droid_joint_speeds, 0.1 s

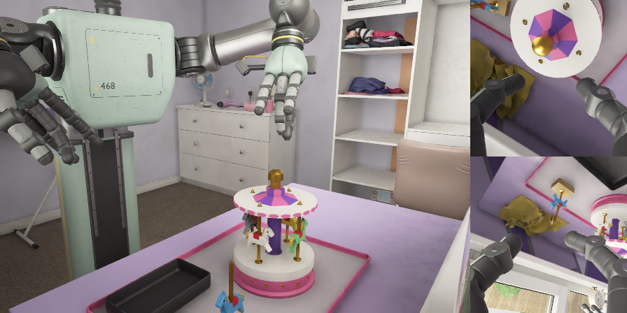R joints 57 82 -31 138 -77 -2 5, 479 -290 276, 55 27 -79, -69 67 -26, 39, tips 0 -34 145, 23 103 129, 0 22 146, -23 103 129. L joints 104 32 -83 98 -84 9 97, 571 71 281, 19 -26 -95, -43 85 -31, 47, tips 0 35 145, 23 -102 129, 0 -29 147, -23 -102 129. Torso joints 653. Camera 951 -428 373, -69 68 -23, 70 71 0

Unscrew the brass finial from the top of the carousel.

[1.11, -0.28, -1.20, 0.00, -0.11, -0.33, -1.52, 0.79, 0.000, -0.009, -0.005, 0.000, 0.000, 0.000, 0.000, -0.029, -0.005, 0.000, 0.000, 0.000, 0.64, -0.84, -0.92, -0.82, -0.01, 0.75, -1.27, 0.65, 0.000, 0.011, 0.005, 0.000, -0.020, -0.010, 0.000, -0.061, 0.015, 0.000, -0.020, -0.010, -0.010]
